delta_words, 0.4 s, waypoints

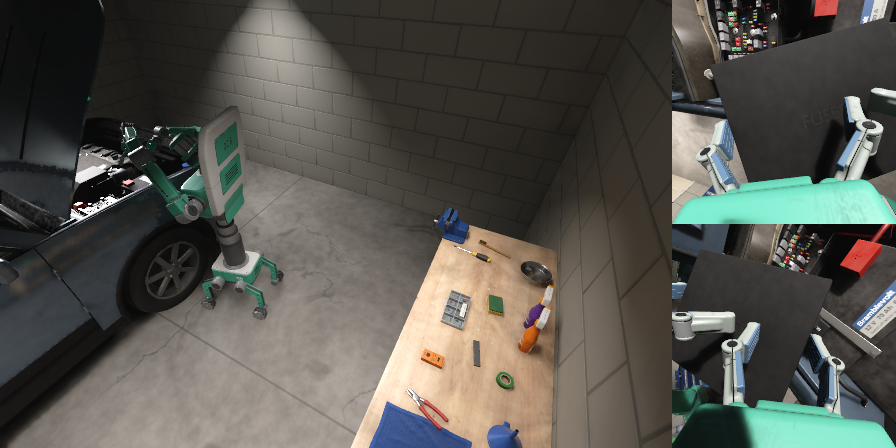R -1264 1050 1916, -42 60 -68, -1 74 67, 58. L -1290 1001 1795, -31 94 -14, 24 23 94, 116. Base. Camera 2211, 0 64 77, 100 0 0

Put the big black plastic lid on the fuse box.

R left 5 up 3 near 12 cw 1 close 2 L left 4 down 10 away 6 tipaway 1 cw 1 B500500500
